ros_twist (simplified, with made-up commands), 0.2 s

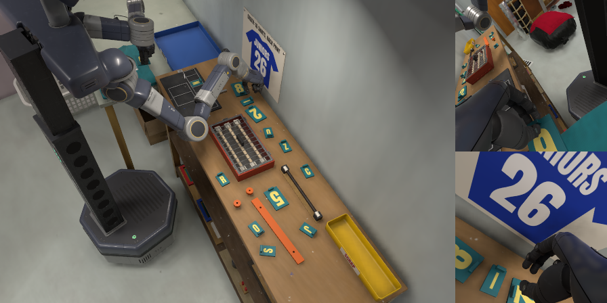R 611 -295 97, 0 0 -100, 95 -31 0, 16, tips 15 31 125, 24 62 126, 7 62 125, -10 40 66, -21 39 60. L 369 176 97, -8 -1 -100, 35 94 -4, 3, tips 14 -39 124, 23 -56 124, 6 -57 125, -10 -43 56, -22 -42 51. Base. Camera -255 -1119 1243, 40 45 -80, 75 -66 0

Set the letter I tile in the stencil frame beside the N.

right_twist: {linear: {x: 0.000, y: 0.000, z: 0.000}, angular: {x: 0.00, y: 0.00, z: 0.00}}
right_gripper: {position: 0.016}
right_thumb: {thumb_x: 0.000, thumb_y: 0.000, thumb_z: 0.000}
right_index: {index_x: 0.000, index_y: 0.000, index_z: 0.000}
right_middle: {middle_x: 0.000, middle_y: 0.000, middle_z: 0.000}
right_ring: {ring_x: 0.000, ring_y: 0.000, ring_z: 0.000}
right_little: {little_x: 0.000, little_y: 0.000, little_z: 0.000}
left_twist: {linear: {x: 0.000, y: 0.000, z: 0.000}, angular: {x: 0.00, y: 0.00, z: 0.00}}
left_gripper: {position: 0.000}
left_thumb: {thumb_x: 0.000, thumb_y: 0.000, thumb_z: 0.000}
left_index: {index_x: 0.005, index_y: -0.004, index_z: 0.006}
left_middle: {middle_x: 0.000, middle_y: 0.000, middle_z: 0.000}
left_ring: {ring_x: 0.000, ring_y: 0.000, ring_z: 0.000}
left_little: {little_x: 0.000, little_y: 0.000, little_z: 0.000}
cmd_vel: {linear: {x: -0.004, y: 0.010}, angular: {z: 0.10}}
